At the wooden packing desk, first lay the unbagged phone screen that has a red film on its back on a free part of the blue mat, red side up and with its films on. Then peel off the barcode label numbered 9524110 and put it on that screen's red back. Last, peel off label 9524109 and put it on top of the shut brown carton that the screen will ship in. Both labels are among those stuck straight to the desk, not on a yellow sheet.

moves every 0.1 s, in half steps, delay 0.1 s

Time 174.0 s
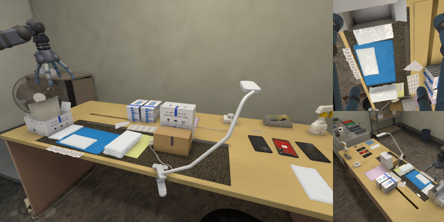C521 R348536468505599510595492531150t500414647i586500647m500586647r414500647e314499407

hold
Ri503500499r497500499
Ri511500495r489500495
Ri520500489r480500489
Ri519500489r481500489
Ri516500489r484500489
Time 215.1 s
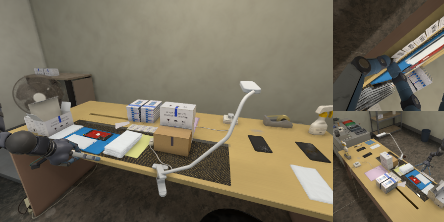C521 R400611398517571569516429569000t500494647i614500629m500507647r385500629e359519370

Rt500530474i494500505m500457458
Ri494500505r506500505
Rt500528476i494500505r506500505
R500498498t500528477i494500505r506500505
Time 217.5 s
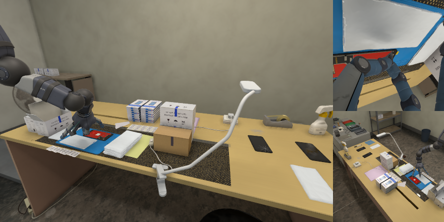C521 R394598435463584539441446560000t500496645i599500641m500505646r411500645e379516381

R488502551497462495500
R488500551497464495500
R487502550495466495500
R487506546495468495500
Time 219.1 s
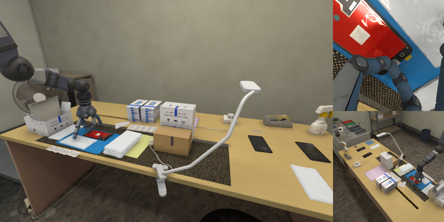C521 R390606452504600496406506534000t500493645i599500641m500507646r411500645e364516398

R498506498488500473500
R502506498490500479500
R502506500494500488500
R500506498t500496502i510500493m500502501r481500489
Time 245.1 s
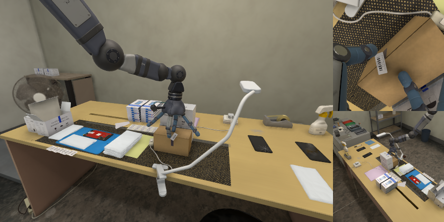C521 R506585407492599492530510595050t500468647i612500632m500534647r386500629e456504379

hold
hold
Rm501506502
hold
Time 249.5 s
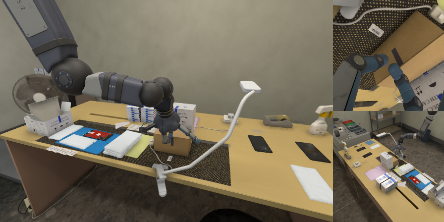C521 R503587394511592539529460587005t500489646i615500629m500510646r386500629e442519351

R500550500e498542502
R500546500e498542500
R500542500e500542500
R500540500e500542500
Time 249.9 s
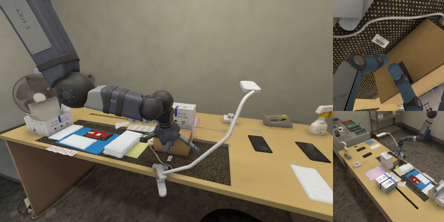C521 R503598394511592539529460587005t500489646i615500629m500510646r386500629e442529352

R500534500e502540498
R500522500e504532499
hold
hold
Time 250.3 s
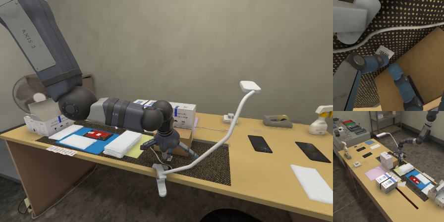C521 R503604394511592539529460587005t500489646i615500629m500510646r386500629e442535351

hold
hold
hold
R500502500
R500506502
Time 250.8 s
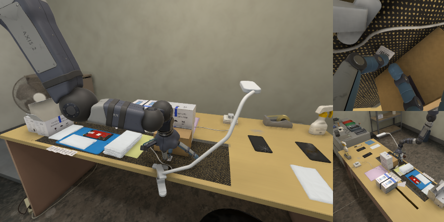C521 R503604394511592539529460587005t500489646i615500629m500510646r386500629e442535351

R500510502
R502512502
R502510502
R500508502
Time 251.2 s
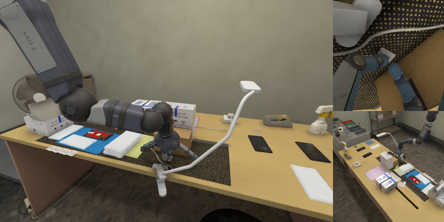C521 R503606394511592539529460587005t500489646i615500629m500510646r386500629e442535352

R498506500
R498504500
R500504500
hold
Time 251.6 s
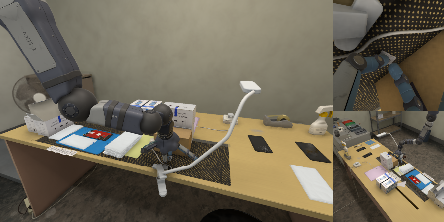C521 R503607394511592539529460587005t500489646i615500629m500510646r386500629e441535352

R500502500
R500502500
R500502500
R500502500
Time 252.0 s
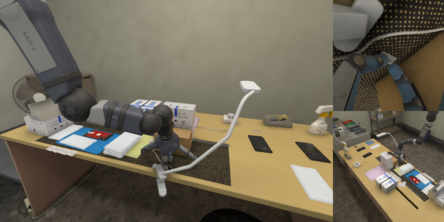C521 R503608394511592539529460587005t500489646i615500629m500510646r386500629e441535352

R500504500
hold
R500502500
R500502500t500499501
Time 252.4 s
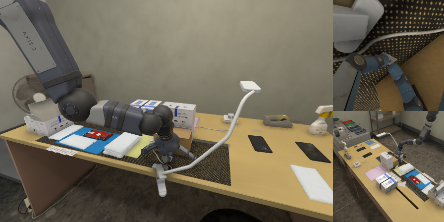C521 R503608394511592538529460587004t500491646i615500629m500510646r386500629e441535352

hold
R500502500
hold
Rt500497502
R500500500
Rt500496502
hold
hold
Rt500496502
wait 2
R502502498t500495502
R507502497
R513502497
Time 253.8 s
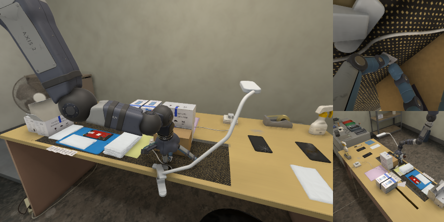C521 R504608394511592539529460587004t500490646i615500629m500510646r386500629e442535352

R518502494
R520502492t500494502
R520502492
R518502494t500494503
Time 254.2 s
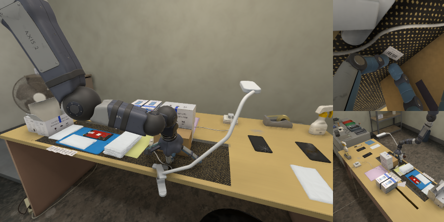C521 R507608393511592539529460587005t500490646i615500629m500510646r386500629e445534352

R518500494
R515500495
R509502496
hold
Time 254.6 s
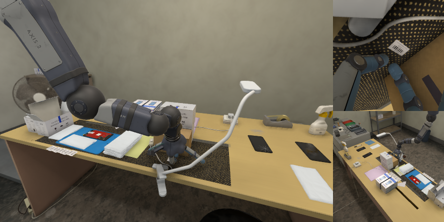C521 R510608392510592539529460587005t500490646i615500629m500510646r386500629e447533351

R504502499t500494503
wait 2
R504500499
R502496498
R498494500t500494503
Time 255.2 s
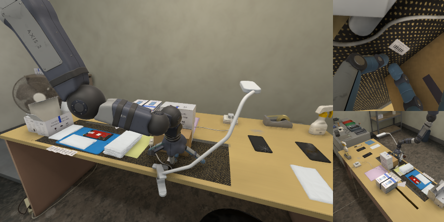C521 R510607392511592539529460587007t500488647i615500629m500510646r386500629e448533351

R491494502502500498500
R484494507506500499500
R477494511507502497500t500499500
R472496514509500496500t500504498
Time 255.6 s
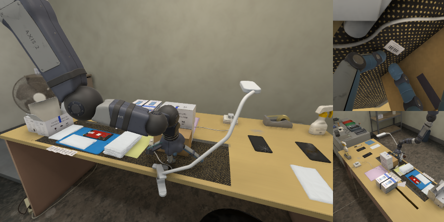C521 R507606393512590541529457586011t500484649i615500629m500510646r386500629e444534351

R466500515509500496500t500505497
R473502512509500496500
R477504511507500497500t500502499
R486506507504500499500
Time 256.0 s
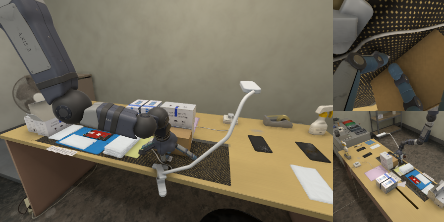C521 R501606396514587547527451583006t500488646i615500629m500510646r386500629e437536351

R493508505
R495508503
R498506500
R502504498
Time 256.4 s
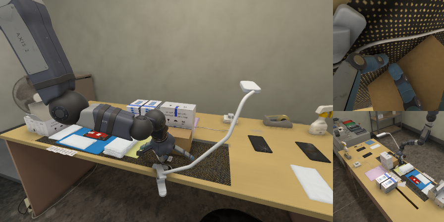C521 R500608397514587548527450582005t500489646i615500629m500510646r386500629e435537351

R507502497
R511500498
R511500496t500499501
R511500496
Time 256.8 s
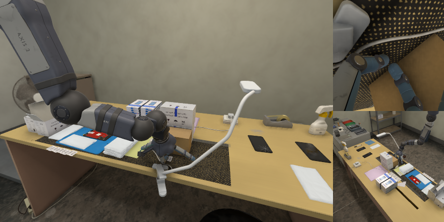C521 R501608396514587548527450582004t500490646i615500629m500510646r386500629e437536351

R517500496t500498501
R522500495
R528498494t500496502
R533496491501502496500t500495503
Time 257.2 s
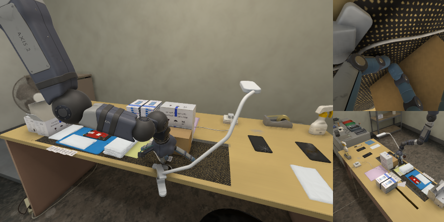C521 R501609396513587548527451583002t500492645i615500629m500510646r386500629e439536351

R539496490t500494503
R543496491t500493504
R545494490t500491505
R547492490t500490505
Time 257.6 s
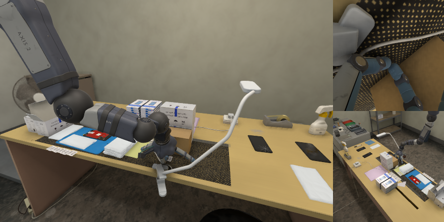C521 R501609396511587548527450582000t500494644i615500629m500510646r386500629e441535350

R549492491t500488506
hold
Rt500486506
Rt500485507
Rt500485507
R547494490t500484507
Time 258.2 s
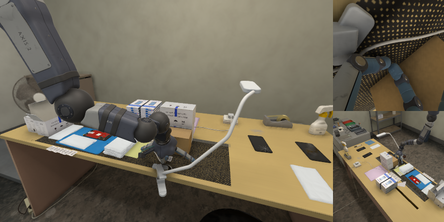C521 R501609396511587549528450582001t500493644i615500629m500510646r386500629e441535350

R541494493t500483508
R530494495t500482508
R521496499
R510500500t500483507
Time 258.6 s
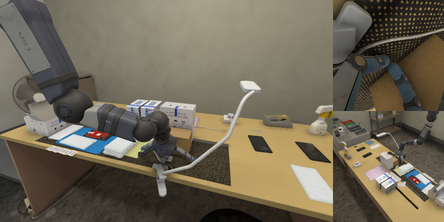C521 R501608396513587548528450582004t500490646i615500629m500510646r386500629e439536351

R504500499t500483506
R500502500t500484506
R498500498
R497496495
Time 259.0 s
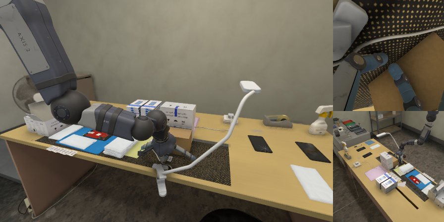C521 R501607397515586548527449582008t500486648i615500629m500510646r386500629e436536351

R498492489t500488504
R503490486
R511492486t500494502
R518492486t500499500
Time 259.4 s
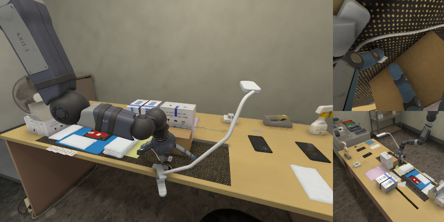C521 R501605396514586548527450582015t500479651i615500629m500510646r386500629e437536350

R518492486t500501500
Rt500506498
Rt500507497
Rt500508497
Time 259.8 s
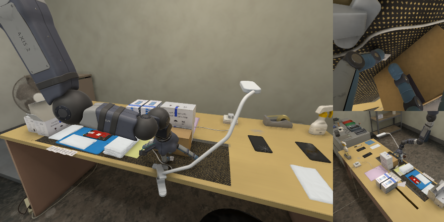C521 R503604394515586548527450582011t500483649i615500629m500510646r386500629e439536350

Rt500506497
Rt500505498
hold
hold
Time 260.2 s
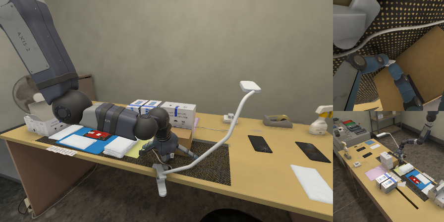C521 R503604394515586548527450582004t500490646i615500629m500510646r386500629e439536350

hold
R502498500
R502494500
R500492500t500499500
R498490500
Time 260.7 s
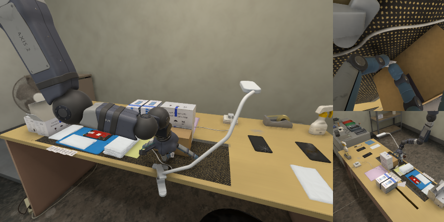C521 R503604394515586548527450582004t500491646i615500629m500510646r386500629e439536350

R500488500t500499501
R500488500t500499501
R500486500
R500486500
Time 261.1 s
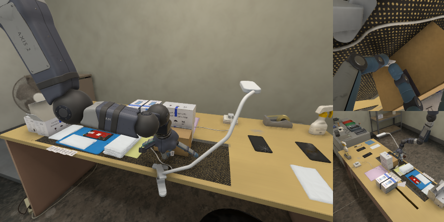C521 R503601394515587548527450582005t500489647i615500629m500510646r386500629e439536350

R502488500
R500490500
R500494500
hold
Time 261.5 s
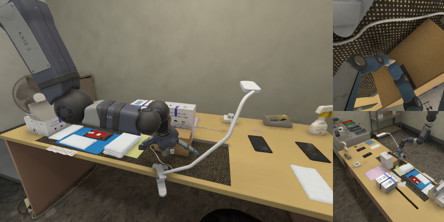C521 R503598394515587548527450582005t500489647i615500629m500510646r386500629e440535349

hold
hold
R500494500
R500482500e500482500
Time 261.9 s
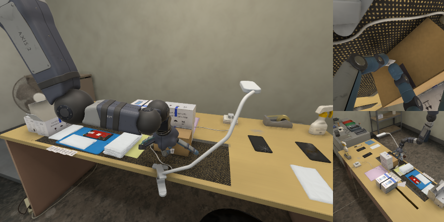C521 R503598394515586548527450582005t500489647i615500629m500510646r386500629e440535349

R500466500e498464500
R500454500t500499499e500456500
R500448500e504458499
R500454500e502460500
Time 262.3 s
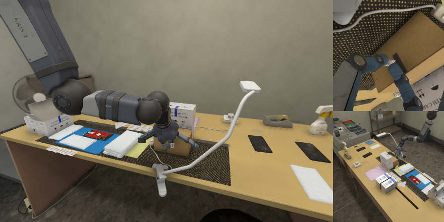C521 R503588394515586548527450582006t500489646i615500629m500510646r386500629e441527349

R500460500e500460500
R498466500e498460500
R500476500t500501501e496464501
hold
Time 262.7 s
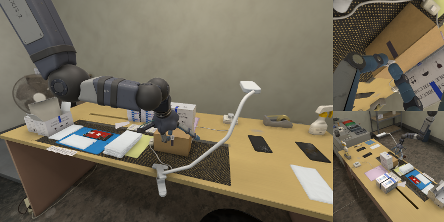C521 R503581394515586548527450582006t500488646i615500629m500510646r386500629e440518349

hold
hold
hold
hold
R501500504
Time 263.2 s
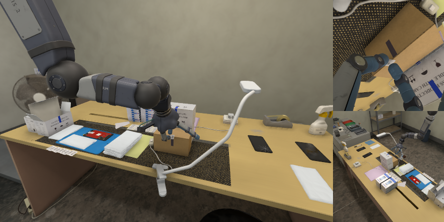C521 R503581394515586548527450582005t500489647i615500629m500510646r386500629e440518349

R502500511
R501500521498500500500
R502500527
R502500535497500497500t500500499
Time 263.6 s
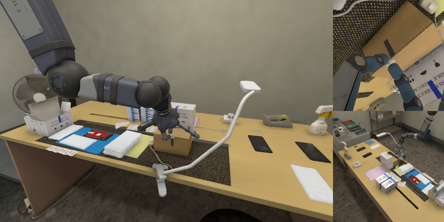C521 R503581397515587547527450582005t500489647i615500629m500510646r386500629e440518351

R503500540
R503502540497502497500
R507504534
R505508530496500499500
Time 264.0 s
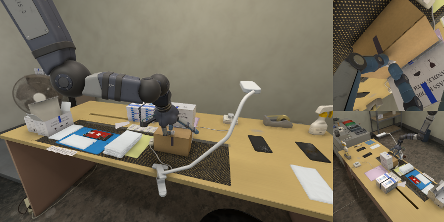C521 R504581405517588545527452584005t500489646i615500629m500510646r386500629e440518354

R507510524494500499500t500500501
R506510520492500500500
R503508515487500501500
R505504513483502502500
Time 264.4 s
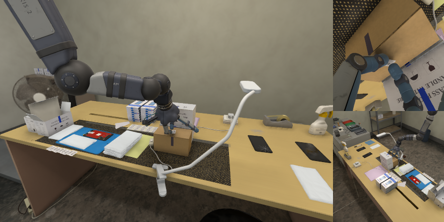C521 R505584410517590540527457586005t500489647i615500629m500510646r386500629e441517357

R502504511478502505500
R502502509476502507500
R503502507474500506500
R503502507473500508500
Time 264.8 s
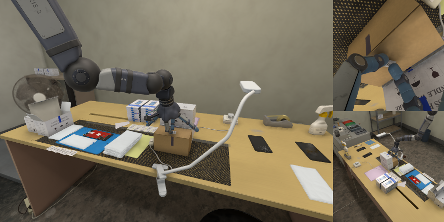C521 R506585412513596525530473591005t500489647i615500629m500510646r386500629e445516363

R503502507475500511500
R503500507477500511500
R503500505479500512500t500500499
R503500505483500512500
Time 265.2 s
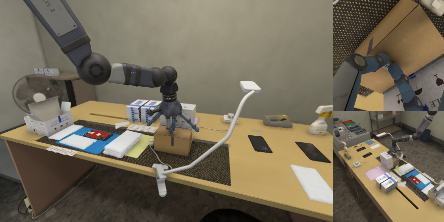C521 R506585413505600507531492595005t500489647i615500629m500510646r386500629e450512372

R503500505487500513500
R502500502489502512500
R502500500492500508500
R500502500495500505500
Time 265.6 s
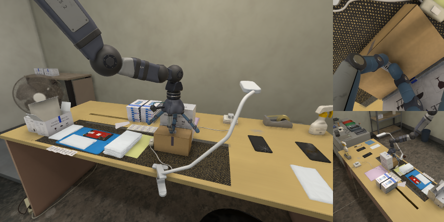C521 R507585413496600497531504595005t500489646i615500629m500510646r386500629e456507378

hold
Rt500500501
R500500500
hold
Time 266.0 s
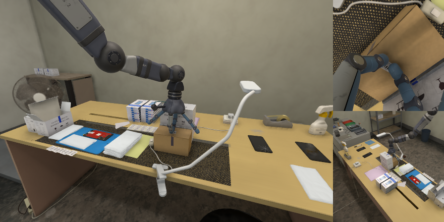C521 R506586413494600496531506595005t500489647i615500629m500510646r386500629e457506379

R500500500500500502500
hold
R502500500
hold
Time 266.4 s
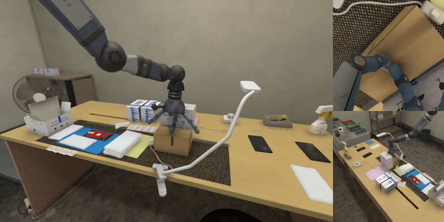C521 R506586413493600495531507595005t500489647i615500629m500510646r386500629e458505379

hold
R502500500495500503500
R502500498492498506500
R500498500492498508500t500499500
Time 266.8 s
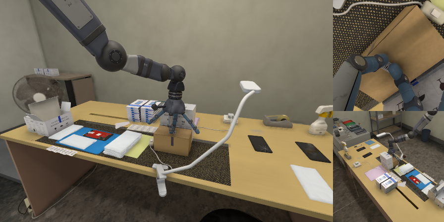C521 R507586413492599493531509595005t500489647i615500629m500510646r386500629e460503382

R498500498492500508500
Rt500499499
R500504498
R498506498
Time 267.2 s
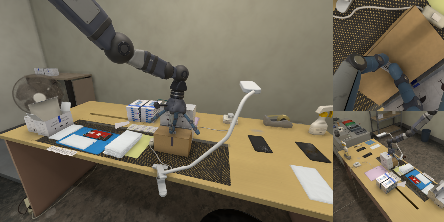C521 R507586413487599489530514594006t500489646i615500629m500510646r386500629e463499385

R498506498t500498500m500503501
hold
R497504495t500498500m499506501
R495504493t500496501m499508502
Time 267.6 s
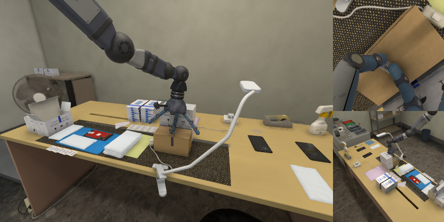C521 R507586413488599489530514594006t500487646i615500629m501510645r386500629e463499385

R496502491m499509502
R496502491t500493501m499512503
Rt500498500m499510503
R497504495m499509503
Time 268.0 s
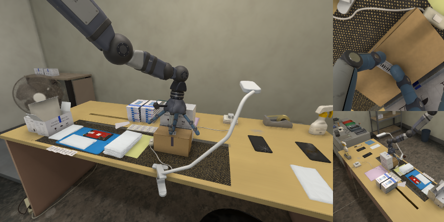C521 R506586411487599489530514594017t500482647i615500629m500515645r386500629e462500384

Rm499509504
hold
R498504498m498509504
hold
R498502498
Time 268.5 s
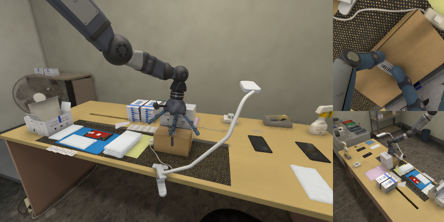C521 R506586411487599489530514594018t500482646i615500629m501516645r386500629e462501384

Rm498509505
R498498500
R498494500
R500490500
